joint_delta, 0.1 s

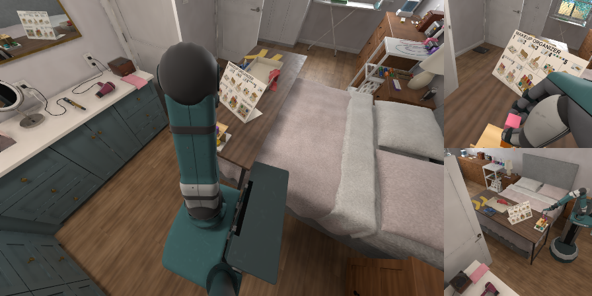R joints 71 12 126 -4 41, 266 -486 1101, 46 -11 -88, -22 -98 1, 15, tips 14 30 124, 22 59 126, 4 61 125. Torso joints 707. Base. Head -70 55. Camera -33 105 1648, 20 -54 -82, -94 -34 0

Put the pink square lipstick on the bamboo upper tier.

R503498501500499485t501510498i499493497m500498499 B534500506 E500500
